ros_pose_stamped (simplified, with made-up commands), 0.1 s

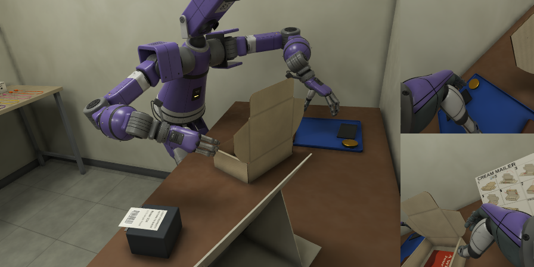R 489 -289 189, -3 84 -54, 100 3 0, 45, tips 15 17 124, 21 77 126, 4 77 125, -13 77 122. L 531 260 122, 1 0 -100, -98 -21 -1, 96, tips 15 14 122, 21 -107 123, 4 -108 124, -12 -109 121. Base. Camera 1142 -776 611, -74 52 -43, 61 78 -11
right_pose: {position: {x: 0.4890, y: -0.2892, z: 0.1894}, orientation: {x: -0.609, y: -0.631, z: -0.334, w: 0.345}}
right_gripper: {position: 0.0452}
right_thumb: {thumb_x: 0.0146, thumb_y: 0.0168, thumb_z: 0.1243}
right_index: {index_x: 0.0210, index_y: 0.0772, index_z: 0.1255}
right_middle: {middle_x: 0.0042, middle_y: 0.0768, middle_z: 0.1252}
right_ring: {ring_x: -0.0126, ring_y: 0.0774, ring_z: 0.1216}
left_pose: {position: {x: 0.5308, y: 0.2604, z: 0.1218}, orientation: {x: -0.776, y: 0.630, z: -0.003, w: 0.003}}
left_gripper: {position: 0.0960}
left_thumb: {thumb_x: 0.0149, thumb_y: 0.0140, thumb_z: 0.1224}
left_index: {index_x: 0.0212, index_y: -0.1072, index_z: 0.1232}
left_middle: {middle_x: 0.0036, middle_y: -0.1083, middle_z: 0.1244}
left_ring: {ring_x: -0.0124, ring_y: -0.1086, ring_z: 0.1209}
base: {forward: 0.0000, left: 0.0000, turn_left: 0.000}

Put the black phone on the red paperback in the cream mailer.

right_pose: {position: {x: 0.4891, y: -0.2893, z: 0.1896}, orientation: {x: -0.609, y: -0.631, z: -0.334, w: 0.345}}
right_gripper: {position: 0.0449}
right_thumb: {thumb_x: 0.0147, thumb_y: 0.0166, thumb_z: 0.1243}
right_index: {index_x: 0.0209, index_y: 0.0780, index_z: 0.1255}
right_middle: {middle_x: 0.0042, middle_y: 0.0775, middle_z: 0.1252}
right_ring: {ring_x: -0.0126, ring_y: 0.0772, ring_z: 0.1216}
left_pose: {position: {x: 0.5636, y: 0.3128, z: 0.1208}, orientation: {x: -0.800, y: 0.599, z: -0.006, w: 0.006}}
left_thumb: {thumb_x: 0.0149, thumb_y: 0.0147, thumb_z: 0.1217}
left_middle: {middle_x: 0.0036, middle_y: -0.1085, middle_z: 0.1237}
left_ring: {ring_x: -0.0125, ring_y: -0.1080, ring_z: 0.1204}
base: {forward: 0.0000, left: -0.0001, turn_left: 0.000}
